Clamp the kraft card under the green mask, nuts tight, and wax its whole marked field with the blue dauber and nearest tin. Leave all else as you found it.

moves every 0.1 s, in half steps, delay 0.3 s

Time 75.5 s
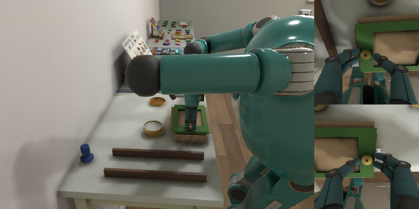C529 R531624473500600500503500600034t500476645i512530646m488524647e557578543 L524622433500600499519501598037t500525645i512476647m488465648e488548371

R491452516504500515500 L489452499505450504500
R481454531505500522500 L476464495508428506500m500503500
R472464547506500529500 L466486493510414507500
R464474558509500533500 L458498492512404508500
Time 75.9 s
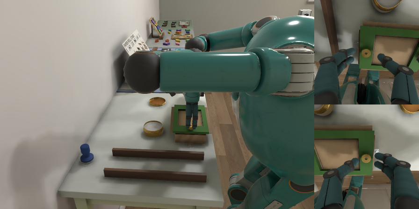C529 R530616475493600502503499600036t500473645i512526646m488526647e556572544 L523614433498600502496498600054t500535645i512465647m488463646e488543368

R463480562509500533500 L455500493512402508500m500501500e504498473
R462484564508500535500 L455502493513400506500e504498477
R462484564508498535500 L454502494515400507500
R462484564507498532500 L455502493520402505500
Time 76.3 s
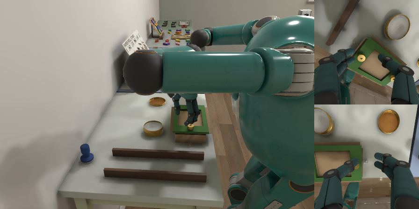C529 R522610486471595507504494600036t500473645i512526646m488526647e564567552 L514612431490599506435489575054t500536645i512465647m488465646e489543362

R463486562507500532500 L455500493523402504500
R467488553506500529500 L456502491525402503500
R474490543507500523500 L455502493526404501500
R482492529504500515500 L455502493528404502500
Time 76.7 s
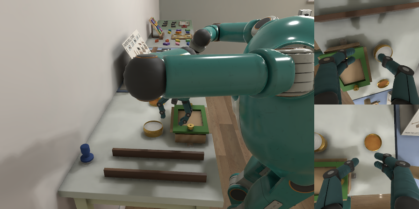C529 R513607500448585511506490599036t500473645i512526646m488526647e578563560 L504612430481598509402480510054t500536645i512465647m488465646e490545356

R487496518502500510500 L455500493528404502500
L457502493531404499500e508514477
L455502493534404498500
L455502493537406497500
